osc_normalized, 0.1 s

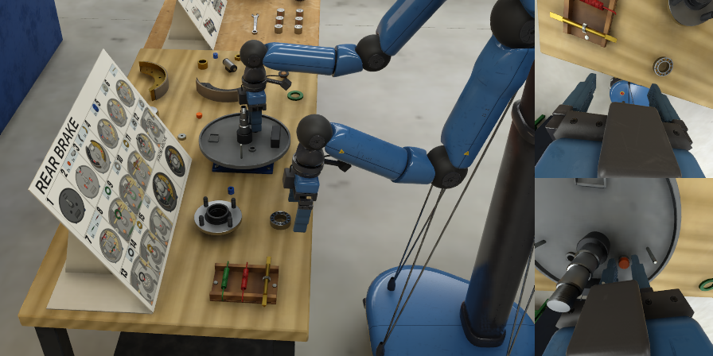R 605 -191 938, 0 0 -100, 18 -98 0, 27. L 501 252 997, 14 1 -99, 8 -100 0, 94. Base. Camera 560 1415 2038, 1 -78 -63, -100 0 -1

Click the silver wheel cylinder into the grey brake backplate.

[0.001, 0.000, 0.107, 0.000, 0.000, 0.000, 0.16, 0.000, 0.000, 0.000, 0.000, 0.000, 0.000, -1.00, 0.000, 0.000, 0.000]
